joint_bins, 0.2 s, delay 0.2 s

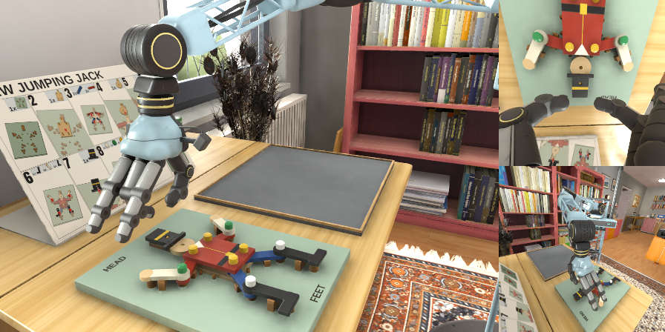R joints 36 81 65 68 -70 67 -20, 913 -85 97, 6 5 -100, 69 72 8, 39, tips 0 -33 158, 30 122 160, 0 30 160, -30 122 159. Torso joints 661. Base. Camera 931 579 421, -25 -90 -35, -96 28 -1

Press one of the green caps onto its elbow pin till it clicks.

128 128 128 128 128 128 128 67 128 128 128 128 128 128 128 128 128 128 128 128 128 128 128 128
